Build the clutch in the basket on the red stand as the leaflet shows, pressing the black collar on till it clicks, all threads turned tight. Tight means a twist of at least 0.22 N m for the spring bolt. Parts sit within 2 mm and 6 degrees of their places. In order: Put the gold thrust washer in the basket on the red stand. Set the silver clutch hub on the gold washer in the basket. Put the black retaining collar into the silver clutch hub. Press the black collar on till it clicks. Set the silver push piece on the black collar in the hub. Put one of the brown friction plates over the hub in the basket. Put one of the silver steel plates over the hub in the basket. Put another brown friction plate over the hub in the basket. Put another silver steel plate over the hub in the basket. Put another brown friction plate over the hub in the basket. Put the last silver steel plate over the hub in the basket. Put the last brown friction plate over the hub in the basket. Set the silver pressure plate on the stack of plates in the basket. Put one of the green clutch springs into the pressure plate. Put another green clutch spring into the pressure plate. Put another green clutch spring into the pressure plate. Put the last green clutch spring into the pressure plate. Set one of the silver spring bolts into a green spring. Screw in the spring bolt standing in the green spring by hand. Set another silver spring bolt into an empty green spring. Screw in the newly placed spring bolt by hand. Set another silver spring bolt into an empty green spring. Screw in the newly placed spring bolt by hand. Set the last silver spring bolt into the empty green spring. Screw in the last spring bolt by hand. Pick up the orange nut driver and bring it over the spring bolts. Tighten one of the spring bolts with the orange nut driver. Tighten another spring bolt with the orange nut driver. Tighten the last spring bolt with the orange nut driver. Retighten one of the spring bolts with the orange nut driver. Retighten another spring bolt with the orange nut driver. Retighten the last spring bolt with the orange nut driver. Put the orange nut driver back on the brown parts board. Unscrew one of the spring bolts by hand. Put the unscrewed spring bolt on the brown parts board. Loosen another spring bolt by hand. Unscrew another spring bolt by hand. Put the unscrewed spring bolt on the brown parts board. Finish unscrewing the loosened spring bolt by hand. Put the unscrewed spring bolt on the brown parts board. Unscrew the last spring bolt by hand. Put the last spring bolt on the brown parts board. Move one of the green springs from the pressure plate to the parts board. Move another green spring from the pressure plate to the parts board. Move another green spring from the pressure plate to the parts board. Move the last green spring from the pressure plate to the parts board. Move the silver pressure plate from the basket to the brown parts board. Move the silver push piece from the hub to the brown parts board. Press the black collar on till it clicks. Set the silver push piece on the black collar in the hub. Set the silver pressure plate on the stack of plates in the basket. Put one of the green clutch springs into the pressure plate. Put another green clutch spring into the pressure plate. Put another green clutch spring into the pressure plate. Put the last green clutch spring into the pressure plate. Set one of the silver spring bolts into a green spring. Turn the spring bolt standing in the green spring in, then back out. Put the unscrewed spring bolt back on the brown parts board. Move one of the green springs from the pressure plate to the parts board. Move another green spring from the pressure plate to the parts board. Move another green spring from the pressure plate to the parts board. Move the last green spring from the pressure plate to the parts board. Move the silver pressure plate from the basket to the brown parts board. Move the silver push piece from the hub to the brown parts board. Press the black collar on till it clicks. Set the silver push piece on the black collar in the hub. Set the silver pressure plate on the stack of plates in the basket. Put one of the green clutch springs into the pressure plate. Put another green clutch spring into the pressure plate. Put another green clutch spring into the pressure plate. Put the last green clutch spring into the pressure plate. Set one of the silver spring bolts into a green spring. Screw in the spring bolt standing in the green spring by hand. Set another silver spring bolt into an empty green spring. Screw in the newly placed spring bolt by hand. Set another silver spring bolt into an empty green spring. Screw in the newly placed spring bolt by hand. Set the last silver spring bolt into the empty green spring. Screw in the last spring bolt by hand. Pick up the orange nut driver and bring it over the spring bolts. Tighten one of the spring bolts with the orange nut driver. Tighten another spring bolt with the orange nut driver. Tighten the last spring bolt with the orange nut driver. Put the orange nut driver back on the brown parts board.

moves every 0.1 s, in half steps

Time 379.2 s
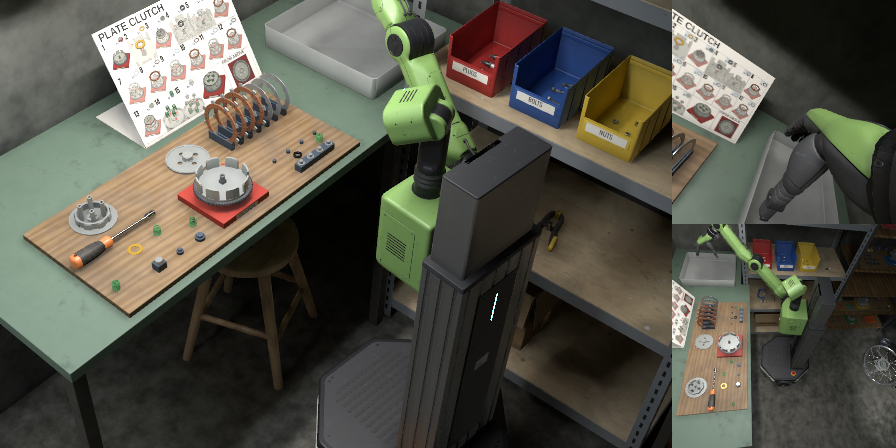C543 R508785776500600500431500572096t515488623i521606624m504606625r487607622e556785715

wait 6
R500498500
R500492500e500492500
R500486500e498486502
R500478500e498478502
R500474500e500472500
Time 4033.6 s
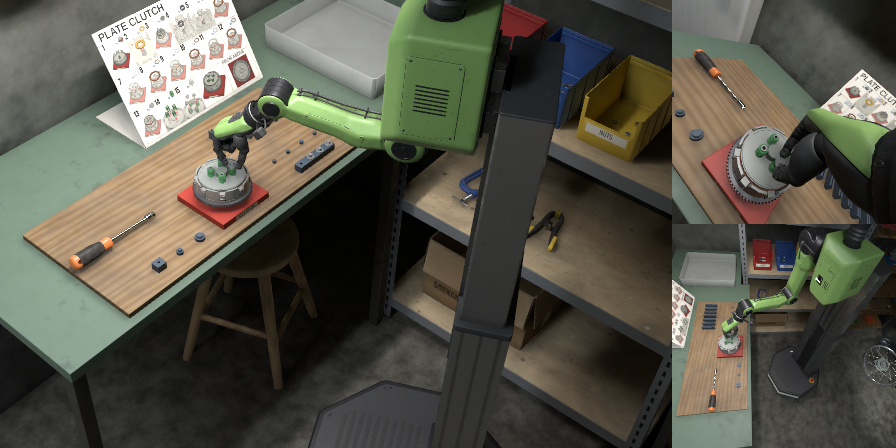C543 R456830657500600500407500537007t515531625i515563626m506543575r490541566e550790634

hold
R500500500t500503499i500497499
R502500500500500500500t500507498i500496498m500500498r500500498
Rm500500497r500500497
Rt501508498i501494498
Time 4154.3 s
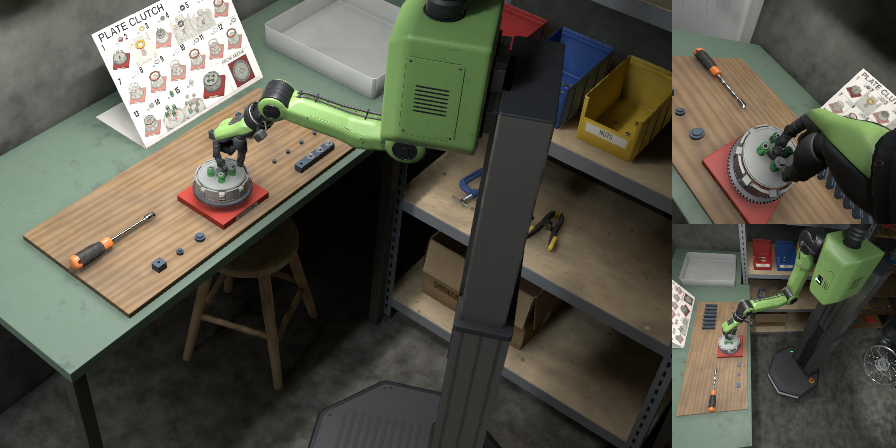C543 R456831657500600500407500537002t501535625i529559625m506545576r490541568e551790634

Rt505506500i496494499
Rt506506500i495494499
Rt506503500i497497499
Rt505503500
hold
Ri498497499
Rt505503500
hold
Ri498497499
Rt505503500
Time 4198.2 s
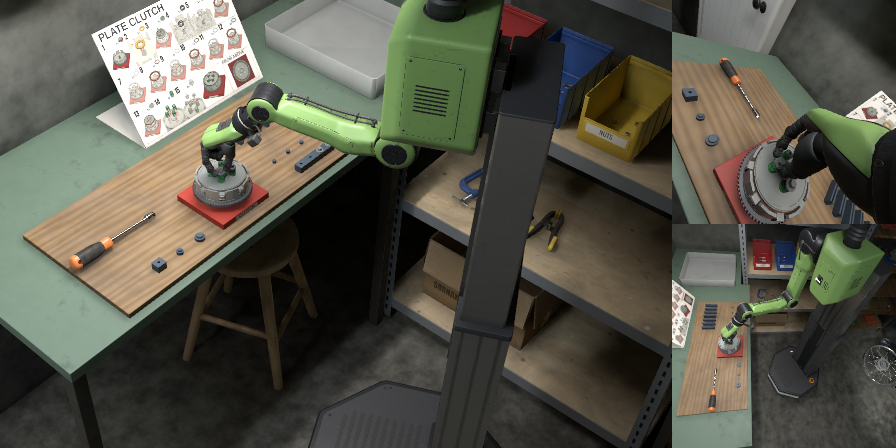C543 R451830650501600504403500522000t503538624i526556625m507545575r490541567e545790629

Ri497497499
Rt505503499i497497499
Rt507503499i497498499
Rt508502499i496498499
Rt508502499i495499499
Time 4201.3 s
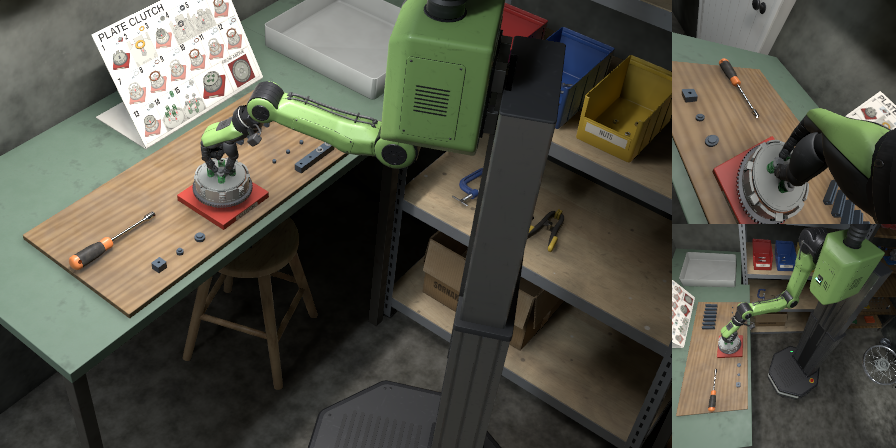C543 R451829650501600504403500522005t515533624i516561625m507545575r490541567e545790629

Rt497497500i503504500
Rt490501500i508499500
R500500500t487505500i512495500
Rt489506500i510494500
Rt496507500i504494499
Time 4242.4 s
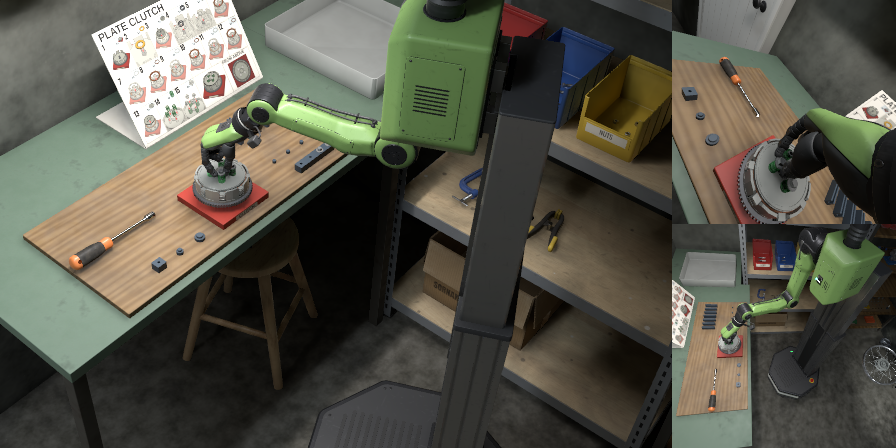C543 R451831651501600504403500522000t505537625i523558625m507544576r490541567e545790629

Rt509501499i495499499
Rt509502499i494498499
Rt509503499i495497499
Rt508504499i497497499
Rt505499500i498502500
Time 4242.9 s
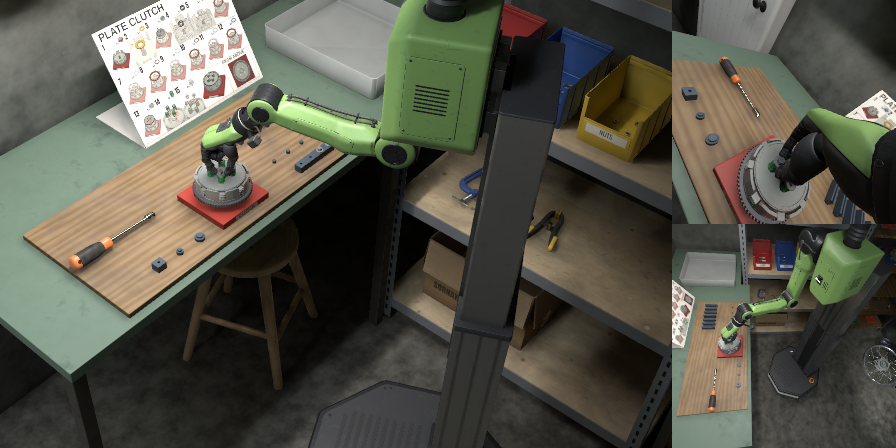C543 R451831651501600504403500522005t512533625i516561625m507544576r490541567e545790629

Rt504497500i499504500
Rt503496500i499506500r500500501
Rt500497500i501504500
Rt493499500i507501500
Rt487503500i511497500
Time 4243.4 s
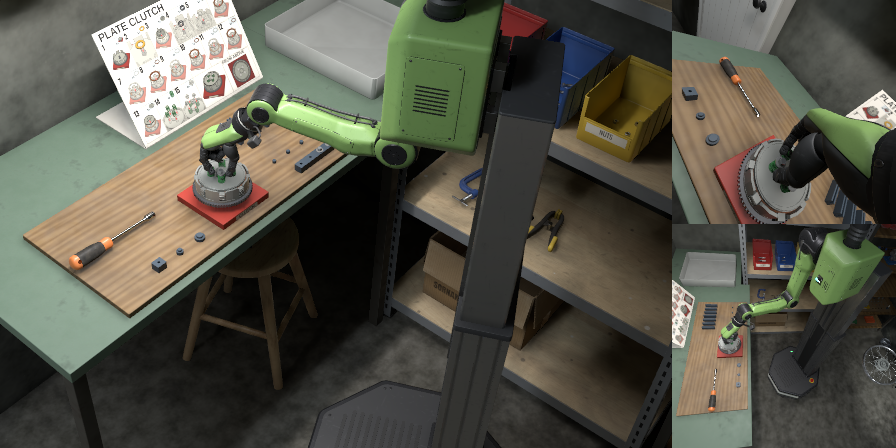C543 R451831650501600504403500522012t511529625i519566625m507545576r490541568e545790629

Rt486507500i512494500
Rt492508500i508493500
Rt499508499i502493499
Rt504508499i497493499
Rt505507499i495494498
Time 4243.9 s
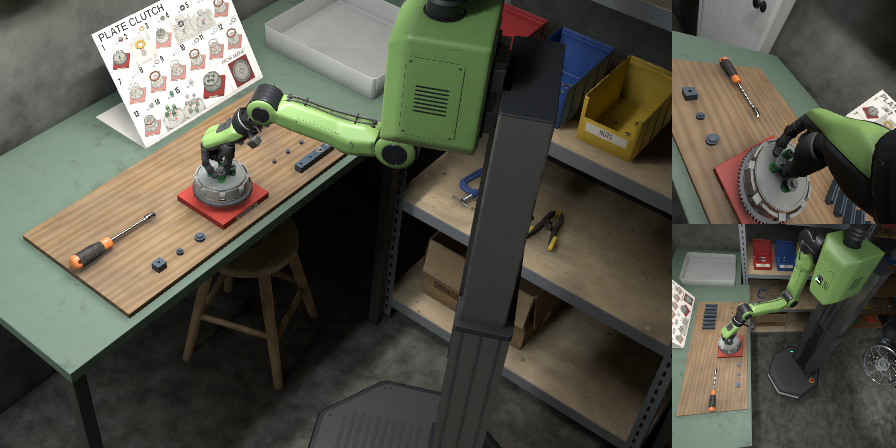C543 R451831651501600504403500522000t502538625i527556625m507545576r490541568e545790629

Rt505503500i496497499
Rt505502500i497498499
Rt506502500i497499500
Rt507502499i496499499
Rt508502499i495499499
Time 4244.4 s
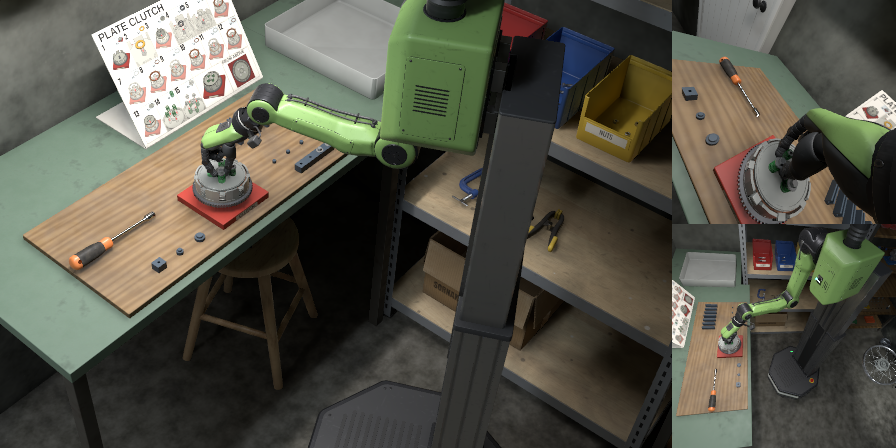C543 R451831651501600504403500522001t505536625i522559625m507545576r490541568e545790629

Rt510502499i495498499
Rt510503499i495498499
Rt509504499
hold
Rt504498500i498503500
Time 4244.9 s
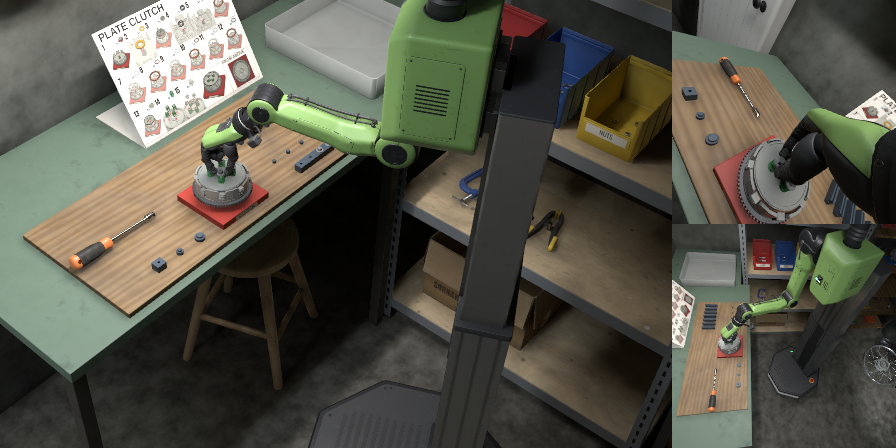C543 R451831651501600504403500522005t513533625i516562625m507545576r490541568e545790629

Rt503495500i498506500
Rt502495500i499505500
Rt496498500i504503500
Rt489502500i510499500
Rt486506500i513495500
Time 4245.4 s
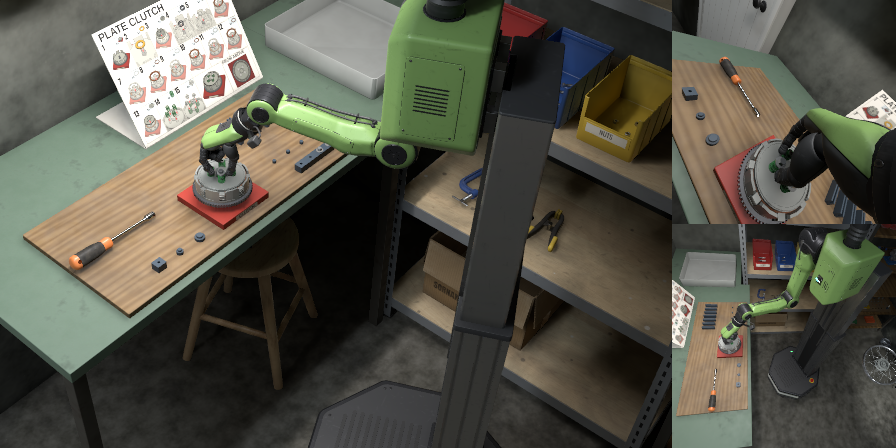C543 R451831650501600504403500522011t508529625i522566625m507545576r490541568e545790629

Rt489508500i510493500
Rt496507499i504493499
Rt502508499i498493499
Rt505508499i496493499
Rt506504500i496496499
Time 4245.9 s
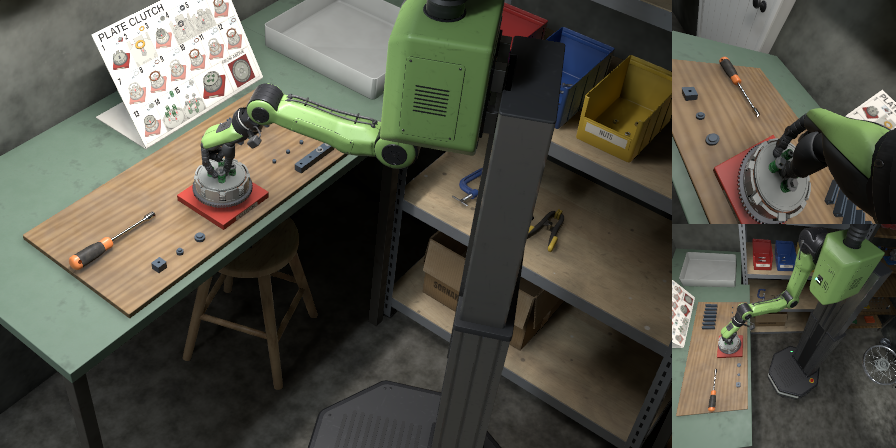C543 R451831651501600504403500522000t503538625i526556625m507545576r490541568e545790629

hold
Rt506502500i497499499
Rt507502499i497499499
Rt508502499i495499499
Rt509502499i495499499
Rt509503499i494498499
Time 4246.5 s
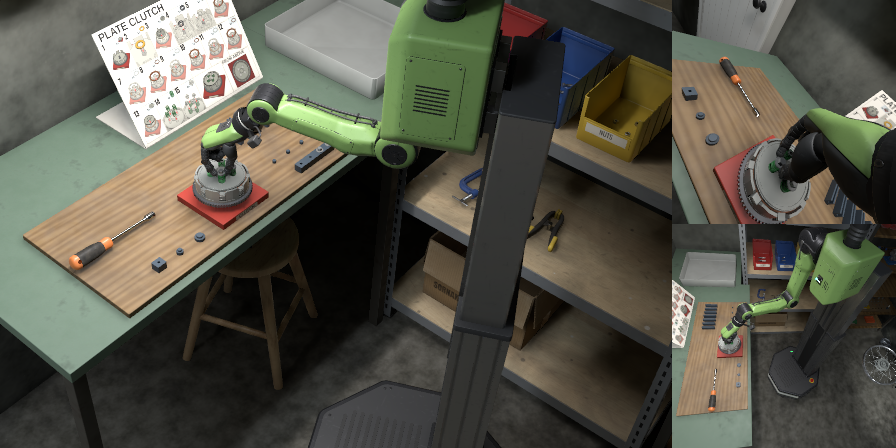C543 R451831651501600504403500522003t507535625i521560625m507545576r490541568e545790629

Rt509504499i495497499
Rt508505499
Rt505499500i498502500
Rt504496500i500505500
Rt502495500i499506500
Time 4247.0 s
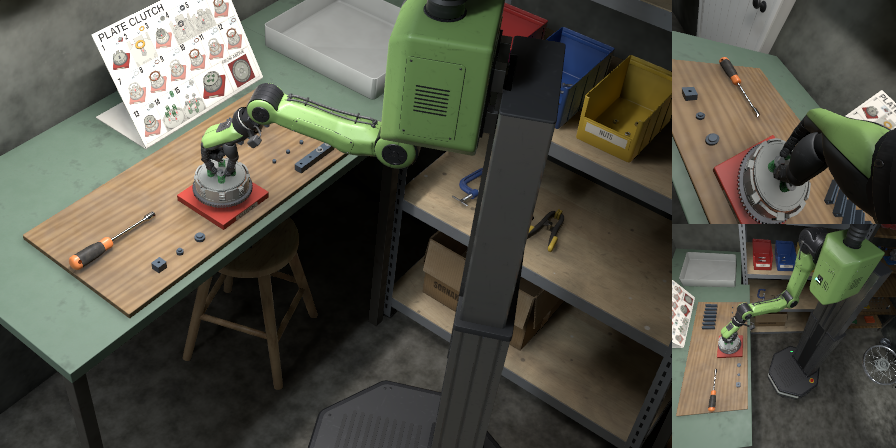C543 R451831651501600504403500522008t514531625i515563625m507545576r490541568e545790629

Rt498497500i502504500
Rt491500500i507501500
R500500500t487504500i512496500
Rt487507500i512494500
Rt494508500i507493500
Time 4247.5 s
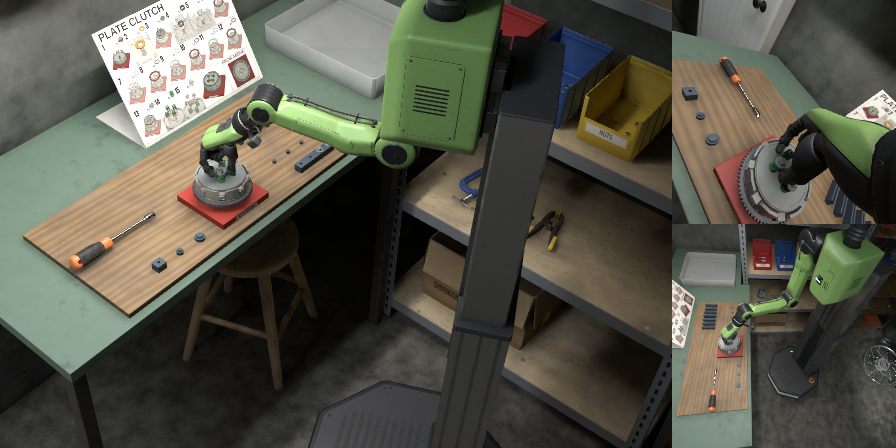C543 R451831650501600504403500522007t502531625i527563625m507545576r490541568e545790629

Rt500508499i500493499
Rt504509499i496493499
Rt505507499i495494499
Rt506503500i497497500
Rt506502500i498498499
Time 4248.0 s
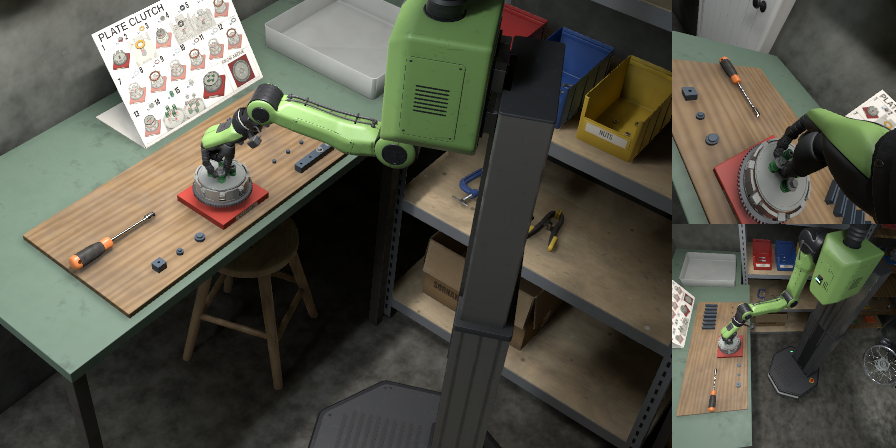C543 R451831651501600504403500522000t503538625i525557625m507545576r490541568e545790629

Rt507501500i497499499
Rt508501500i496499499
Rt509502499i495499499
Rt509503499i494498499
Rt509504499i494498499
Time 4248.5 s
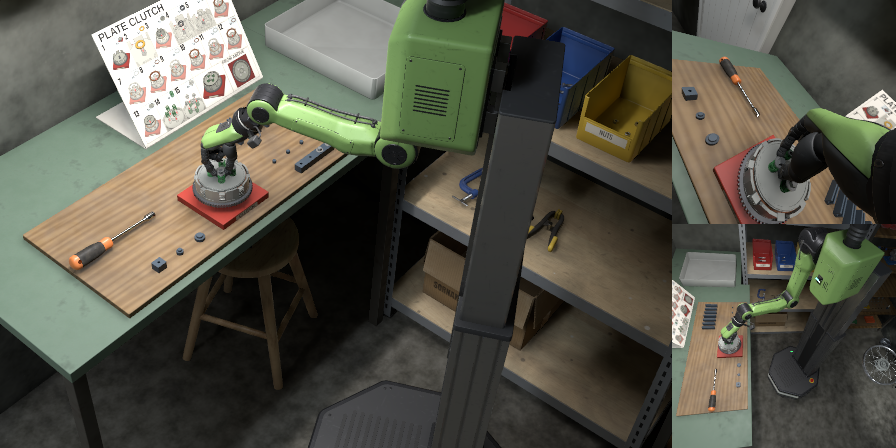C543 R451831651501600504403500522003t508534625i520560625m507545576r490541568e545790629

Rt509504499
hold
Rt504498500i499503500
Rt502496500i499506500
Rt500496500i500505500
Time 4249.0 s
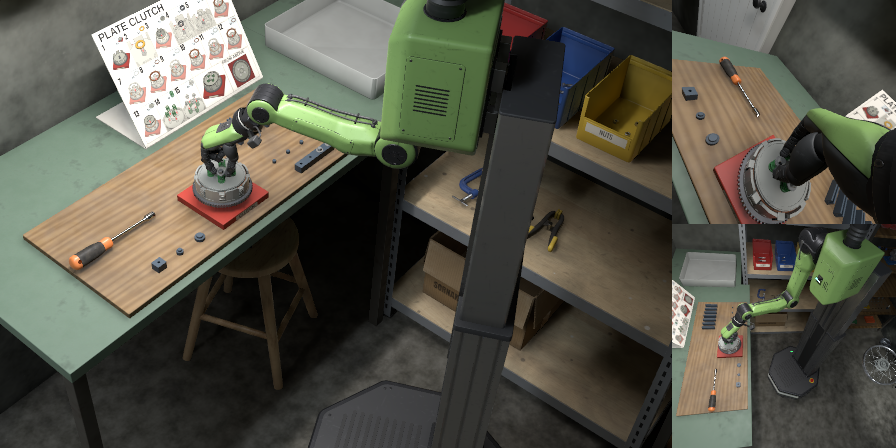C543 R451831651501600504403500522009t515530625i515564625m507545576r490541568e545790629

Rt494498500i505503500
Rt489502500i511498500
Rt487506500i513494500
Rt491508499i509493499
Rt497508499i502493499
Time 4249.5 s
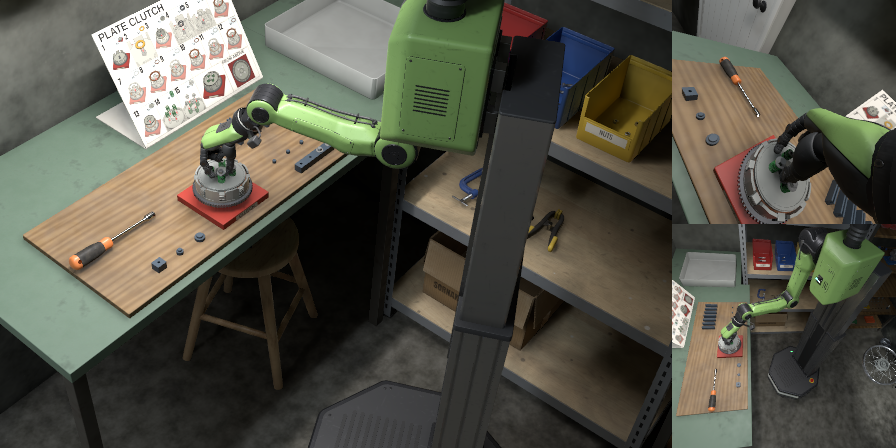C543 R451831650501600504403500522005t502533626i529562625m507545576r490541568e545790629

Rt502508499i497493499
Rt505507499i496494499
Rt506504500
Rt505502500i497498500
Rt506502500
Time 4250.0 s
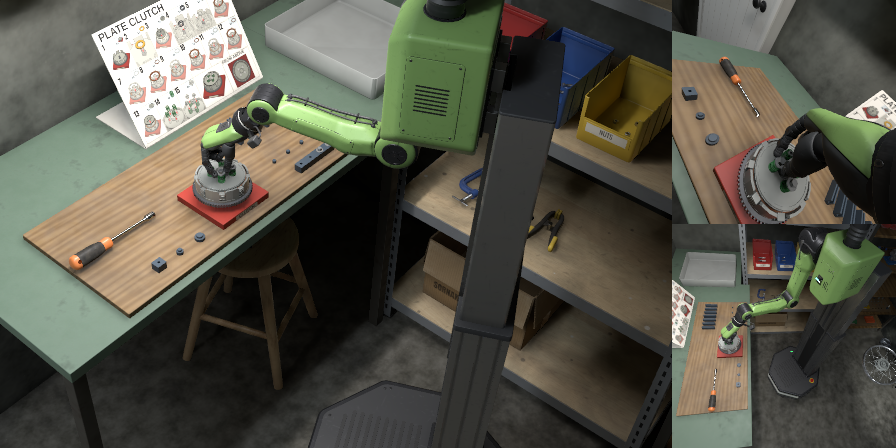C543 R451831651501600504403500522000t504538625i525558625m507545576r490541568e545790629

Rt507501499i496499499
Rt508501499i495499498
Rt509502499i494499498
Rt509503499i494498499
Rt509504499
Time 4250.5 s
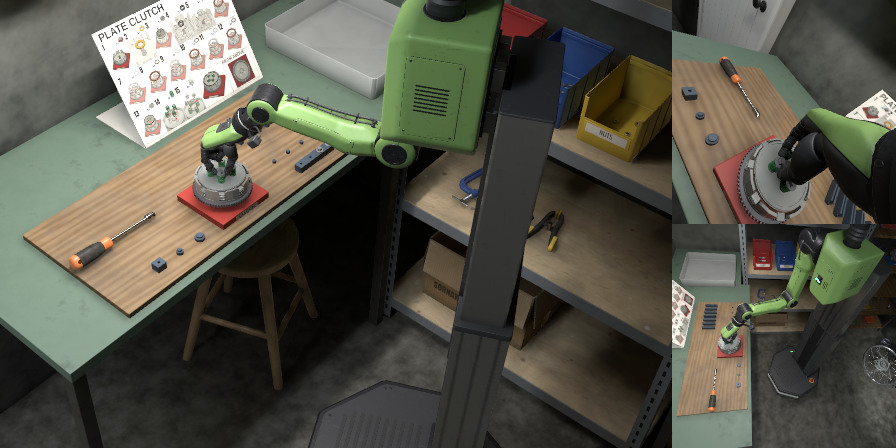C543 R451831651501600504403500522004t510534625i517561625m507545576r490541568e545790629

Rt508505499
Rt505499500i499502500
Rt504496500i499505500
Rt502495500i499505500
Rt497497500i503504500
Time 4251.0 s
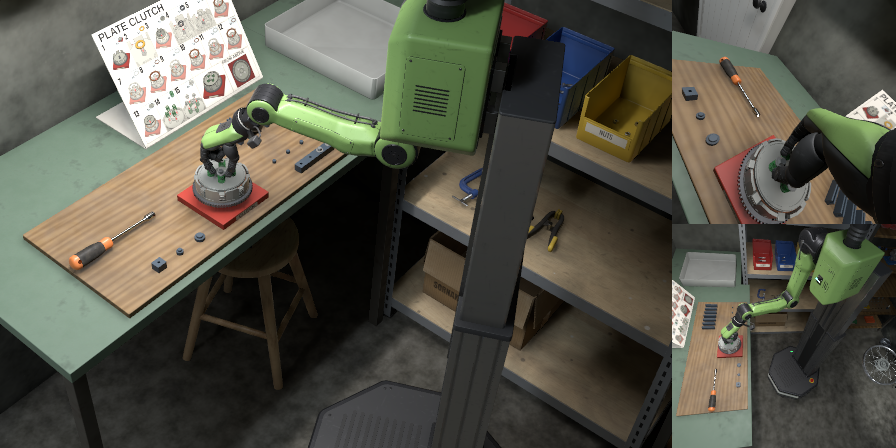C543 R451831650501600504403500522011t515529625i515566625m507545576r490541568e545790629

Rt490500500i508500500
Rt486505500i512496500
Rt488507500i511493500
Rt495508500i506493500
Rt502508499i500493499
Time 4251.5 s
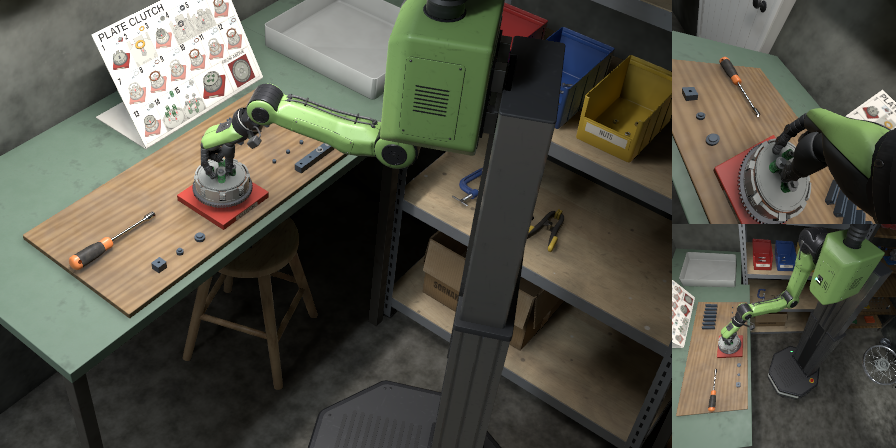C543 R451831650501600504403500522002t501535625i529560625m507545576r490541568e545790629

Rt505509499i496493499
Rt506505500i496495499
Rt505503500i497498500
Rt505502500i497498499
Rt506502499i496499499
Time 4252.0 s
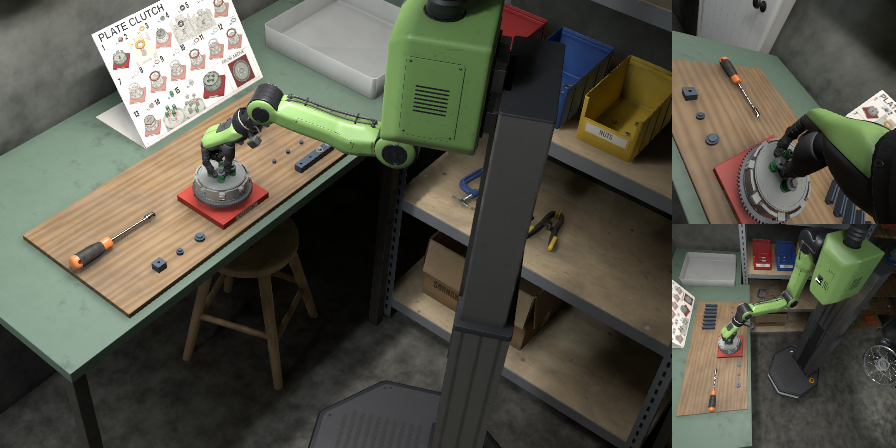C543 R451831651501600504403500522000t504537625i525558625m507545576r490541568e545790629

Rt507502499i495499499
Rt509502499i495499499
Rt509503499i494498499
Rt509504499
Rt508505499i497497499
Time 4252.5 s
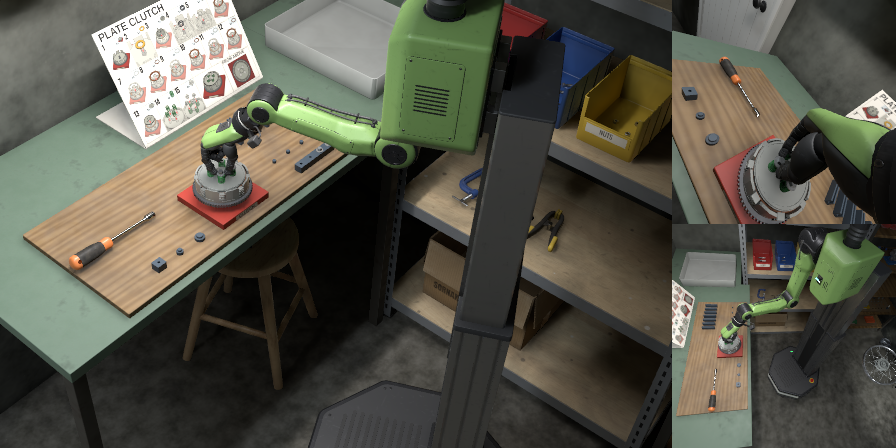C543 R451831651501600504403500522004t511533625i517561625m507545576r490541568e545790629

Rt505499500i498502500
Rt504497500i499504500
Rt503495500i499506500
Rt499497500i501504500
Rt493499500i506501500
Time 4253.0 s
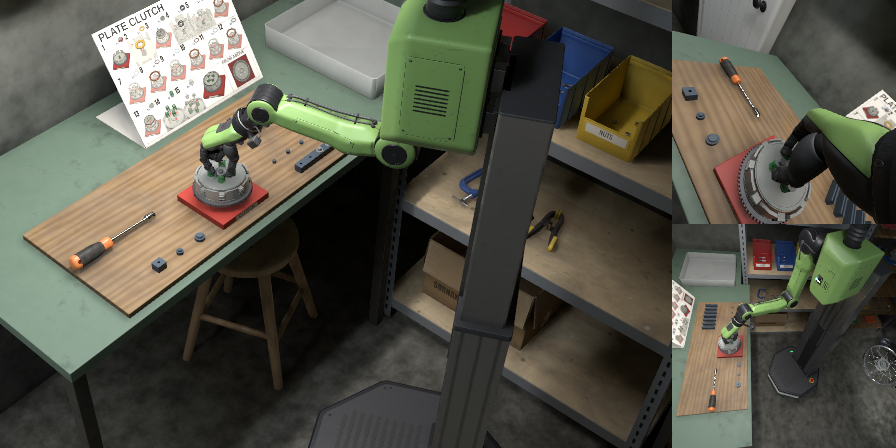C543 R451831650501600504403500522012t514528625i516567625m507545576r490541568e545790629

Rt487504500i511497500
Rt487507500i513494500
Rt492508499i508493499
Rt499507499i501493499
Rt503508499i496493499
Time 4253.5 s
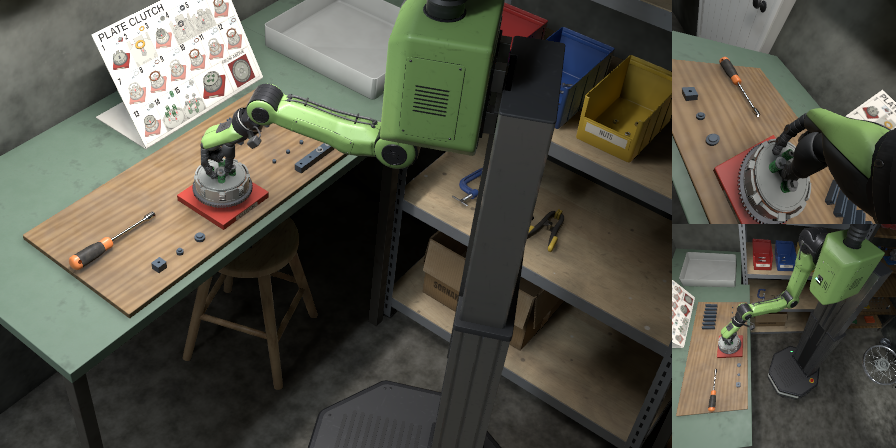C543 R451831650501600504403500522000t502537625i528558625m507545576r490541568e545790629

Rt505507499i496494499
Rt505504500i497497499
Rt505502500
Rt506501500i497499499
Rt507501499i496499499
Rt509502499i495499499
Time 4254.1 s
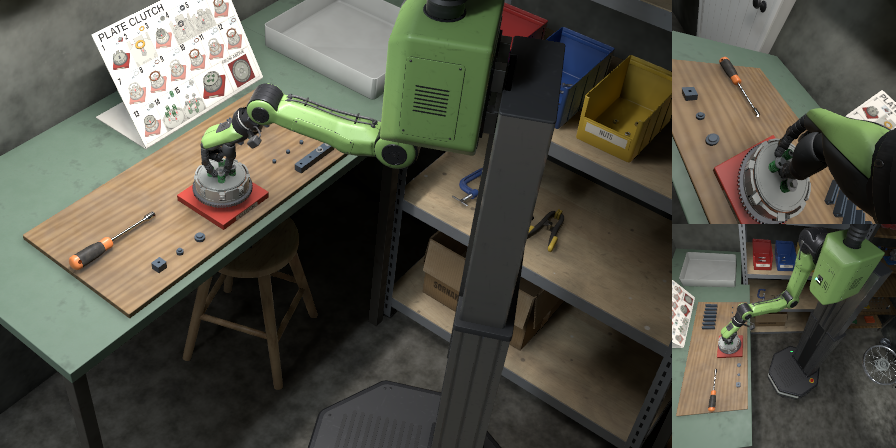C543 R451831651501600504403500522000t505536625i524558625m507545576r490541568e545790629

Rt509502499i494499499
Rt509503499i494498499
R500502500t508504499
Rt507505499
Rt504498500i499503500
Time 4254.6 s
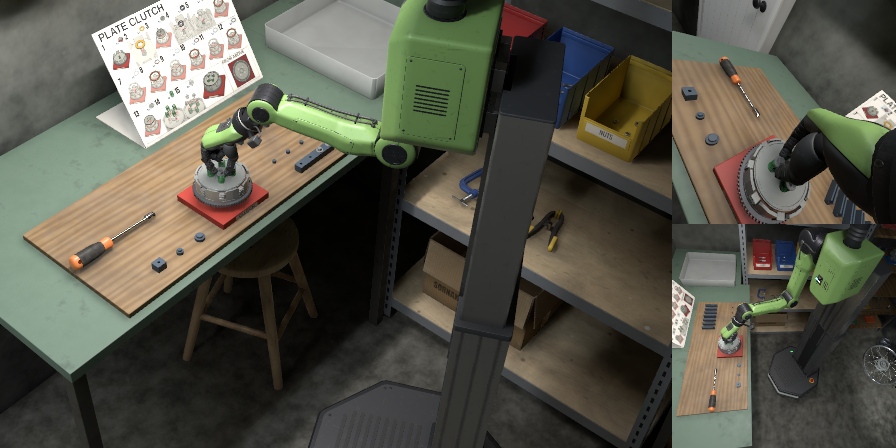C543 R451831651501600504403500522005t513533625i516561625m507545576r490541568e545790629

Rt503495500i499506500
hold
Rt496498500i504503500
Rt489502500i510499500
Rt486506500i513495500
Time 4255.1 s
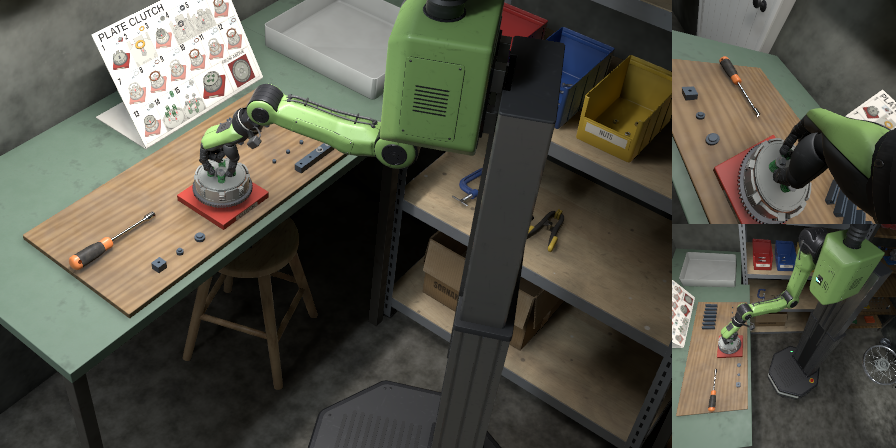C543 R451831651501600504403500522011t511529625i520566625m507545576r490541568e545790629

Rt489508500i510493500
Rt496507500i504493500
Rt502507499i498493499
Rt505508499i496493499
Rt505504499i496496499
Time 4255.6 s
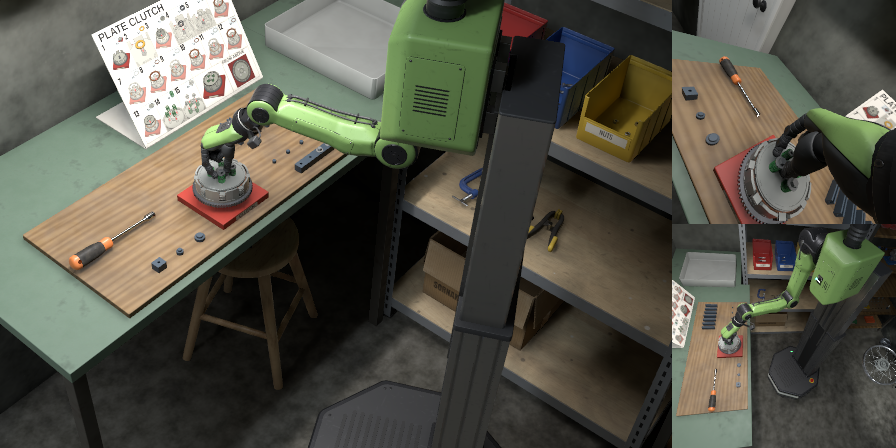C543 R451831651501600504403500522000t503538625i527556625m507545576r490541568e545790629

Rt505503500
Rt506502500i497498499
Rt506502500i496499499
Rt508502499i495499499
Rt509502499i494499499
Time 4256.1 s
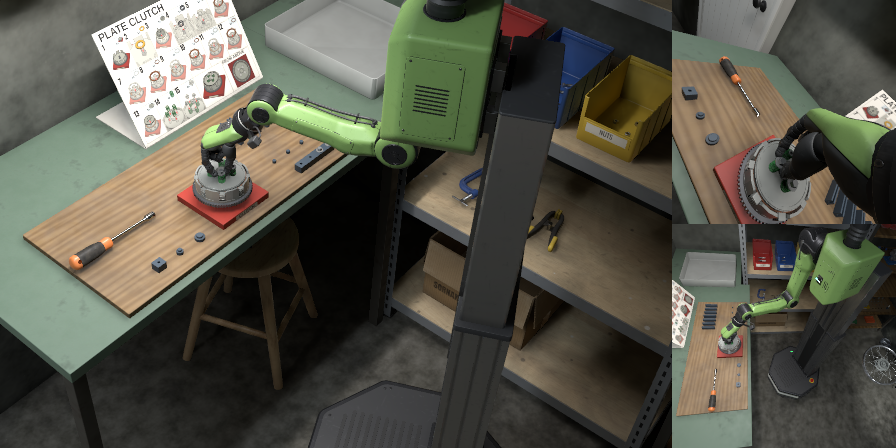C543 R451831651501600504403500522001t505536625i522559625m507545576r490541568e545790629

Rt510503499i495498499
Rt510504499i496497499
hold
Rt505499500i498502500
Rt503497500i499505500
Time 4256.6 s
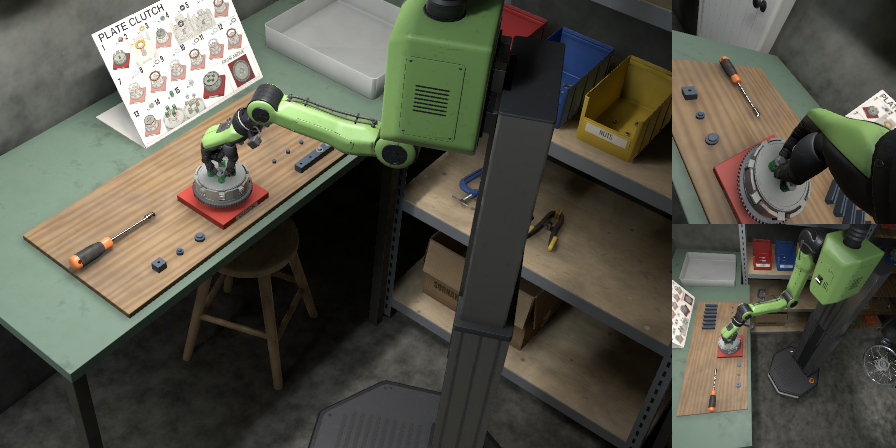C543 R451831651501600504403500522006t514532625i516562625m507545576r490541568e545790629

Rt502496500i499505500
Rt498497500i502504500
Rt491500500i507500500
Rt487504500i512496500
Rt487507500i512494500
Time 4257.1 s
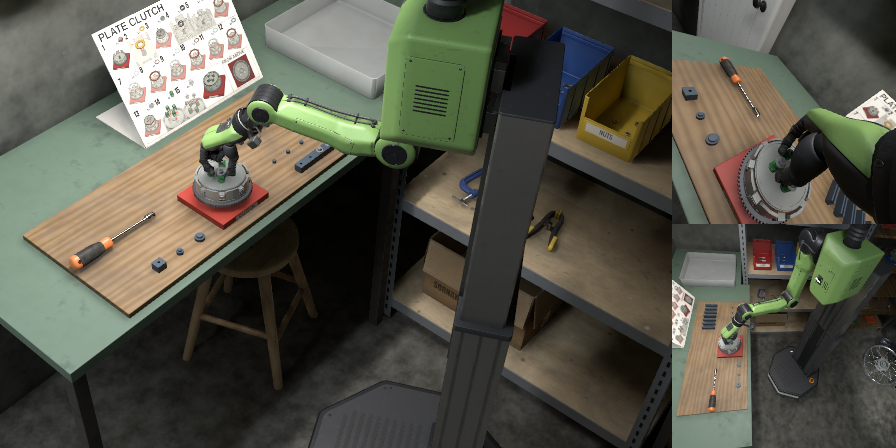C543 R451831651501600504403500522010t507530625i522565625m507545576r490541568e545790629

Rt493507499i506493499
Rt500508499i500493499
Rt504508499i496493499
Rt505507499i496494499
Rt505503500i497497500
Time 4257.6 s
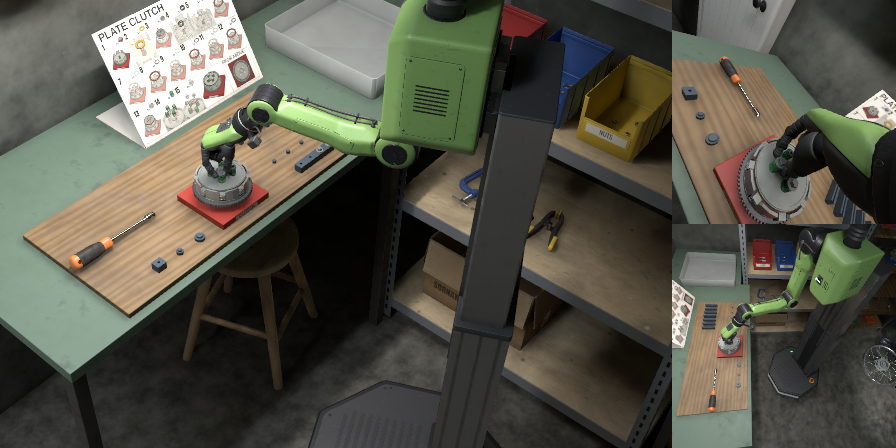C543 R451831651501600504403500522000t503539625i526557625m507545576r490541568e545790629

Rt505502500i497498499
Rt507501500i497499499
Rt508501499i496499498
Rt509502499i495499499
Rt509502499i494498499
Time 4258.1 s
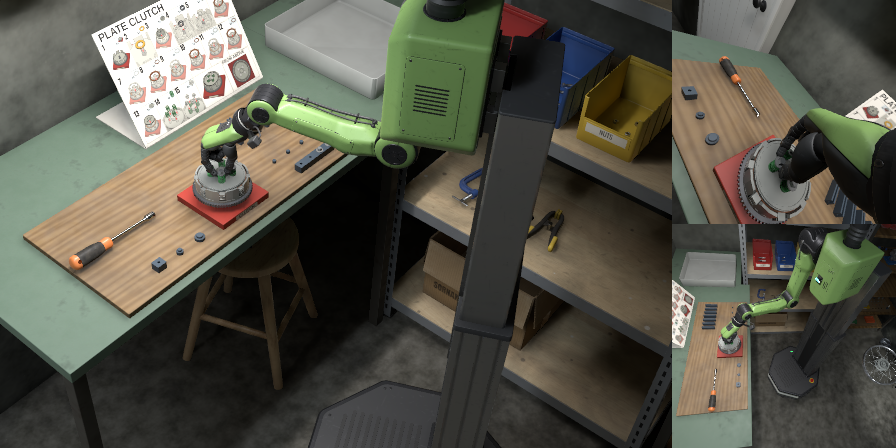C543 R451831651501600504403500522002t507535625i520560625m507545576r490541568e545790629

Rt509503499i495497499
Rt509504499i497497499
hold
Rt504498500i499504500
Rt503495500i499506500
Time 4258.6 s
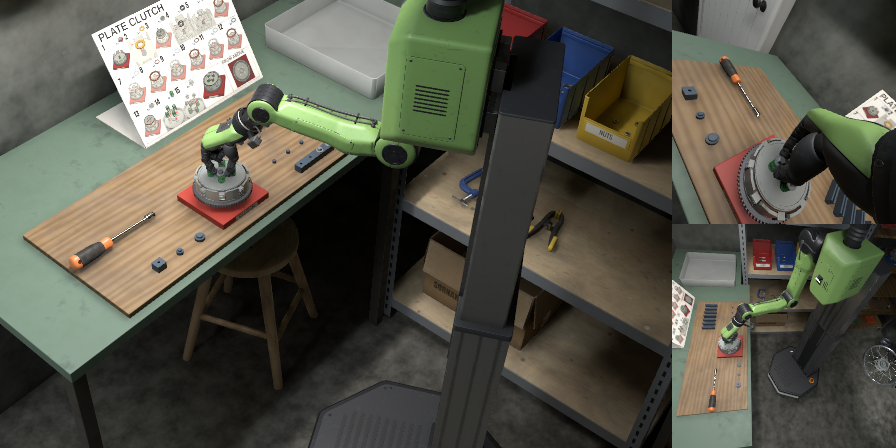C543 R451831651501600504403500522007t514531625i515563625m507545576r490541568e545790629

Rt501496500i500505500
Rt494498500i505502500
Rt488503500i511498500
Rt486506500i513494500
Rt491508500i509493500
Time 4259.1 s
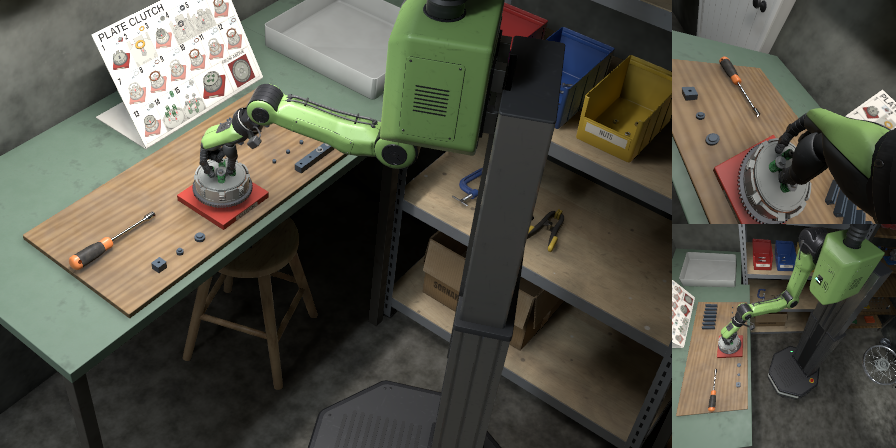C543 R451831651501600504403500522007t502532625i528563625m507545576r490541568e545790629

Rt497508499i502493499
Rt503508499i497493499
Rt504507499i495494499
Rt505503500
Rt505502500i497498499
Rt506502500i497498499
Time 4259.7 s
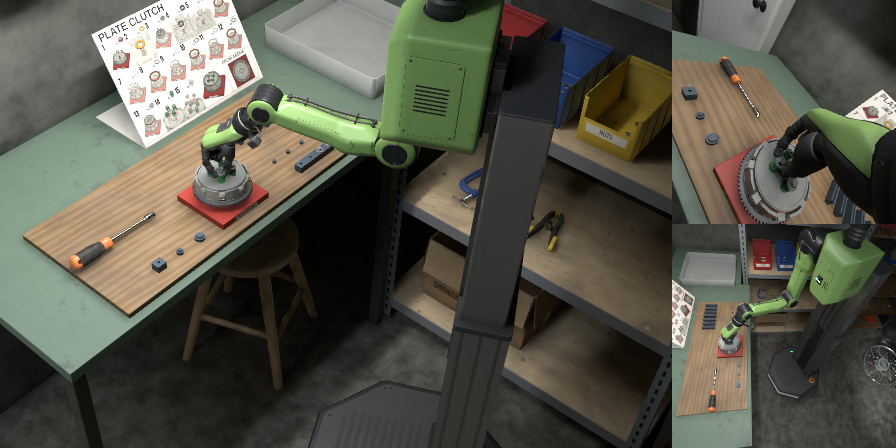C543 R451831651501600504403500522000t503538625i525557625m507545576r490541568e545790629

Rt507501500i496499499
Rt508501499i495499499
Rt509502499i495498499
Rt510503499i495498499
Rt509504499i496497499
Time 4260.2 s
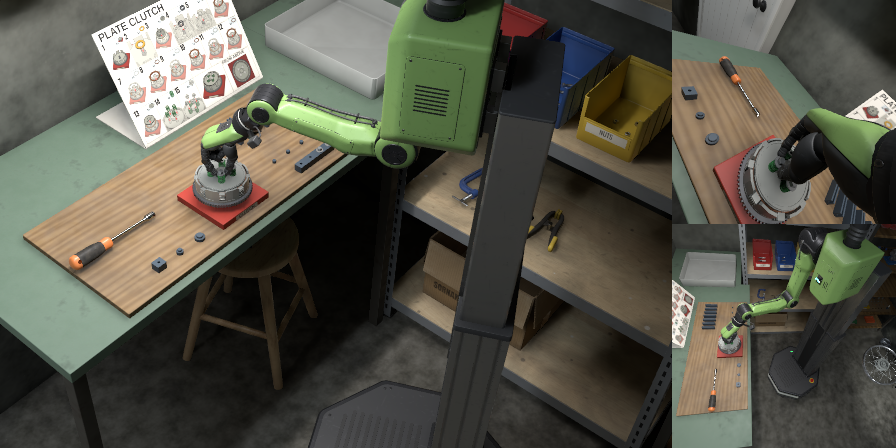C543 R451831651501600504403500522004t509534625i518561625m507545576r490541568e545790629

Rt508505499
Rt505499500i499502500
Rt503496500i499505500
Rt502495500i499505500
Rt497497500i503504500
